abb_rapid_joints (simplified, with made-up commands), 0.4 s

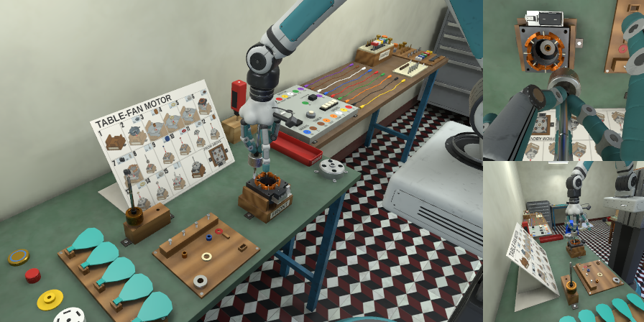R joints -16 30 111 0 39 -20, 539 139 213, 0 0 -100, 81 59 0, 2, tips 0 -8 147, 91 -29 144, 5 8 147, -5 7 147, -89 -29 145. Torso joints 798. Base. Camera 4 819 761, 54 -62 -57, -74 -68 4
MoveAbsJ [-16.1,29.6,110.9,0.1,39.2,-20.3], v10, fine, tool0;
g_MoveTo 1.8;
Set_thumb [0.0,-8.1,146.7];
Set_index [90.8,-29.2,144.3];
Set_middle [5.2,7.9,147.0];
Set_ring [-5.3,7.5,147.4];
Set_little [-89.2,-28.7,145.4];
Set_torso [798.4];
Set_base [0.0,0.0,0.0];

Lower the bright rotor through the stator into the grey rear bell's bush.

MoveAbsJ [-12.8,26.6,115.9,-0.1,37.6,-23.2], v150, fine, tool0;
g_MoveTo 16.5;
Set_thumb [0.0,16.0,129.7];
Set_index [89.2,-29.4,145.2];
Set_middle [-6.8,-13.1,130.0];
Set_ring [8.7,-14.5,128.4];
Set_little [-90.0,-28.9,145.2];
